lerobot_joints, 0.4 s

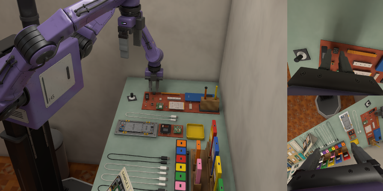R joints 143 -2 76 58 93 134 -169, 419 60 493, 0 0 -100, 0 100 0, 94. L joints 160 47 -32 115 -43 -35 -67, 341 500 41, 0 0 -100, 96 29 0, 25. Torso joints 748. Base. Camera 837 -819 955, -32 76 -56, 92 39 0
{"right_j1.pos": 142.7, "right_j2.pos": -1.9, "right_j3.pos": 75.8, "right_j4.pos": 58.3, "right_j5.pos": 93.4, "right_j6.pos": 133.8, "right_j7.pos": -168.6, "right_grip.pos": 100, "left_j1.pos": 159.6, "left_j2.pos": 46.9, "left_j3.pos": -31.9, "left_j4.pos": 114.8, "left_j5.pos": -43.2, "left_j6.pos": -34.8, "left_j7.pos": -67.2, "left_grip.pos": 27, "t1.pos": 748.3, "forward.pos": 0.0, "left.pos": 0.0, "turn_left.pos": 0.0}

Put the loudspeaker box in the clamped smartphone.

{"right_j1.pos": 142.7, "right_j2.pos": -1.9, "right_j3.pos": 75.8, "right_j4.pos": 58.3, "right_j5.pos": 93.4, "right_j6.pos": 133.8, "right_j7.pos": -168.6, "right_grip.pos": 100, "left_j1.pos": 158.8, "left_j2.pos": 47.3, "left_j3.pos": -31.8, "left_j4.pos": 114.0, "left_j5.pos": -43.5, "left_j6.pos": -34.3, "left_j7.pos": -67.4, "left_grip.pos": 27, "t1.pos": 748.4, "forward.pos": 0.0, "left.pos": 0.0, "turn_left.pos": 0.0}
